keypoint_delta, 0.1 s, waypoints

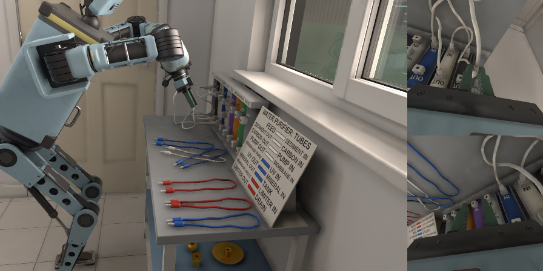R -13 375 1403, 51 86 -11, 20 0 98, 28. L -41 324 1608, 46 88 12, -28 1 96, 13. Base. Camera 524, 3 35 94, 100 -8 0

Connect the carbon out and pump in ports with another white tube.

R486489493467500466499500453 L513508497513496482503496506 B500500500
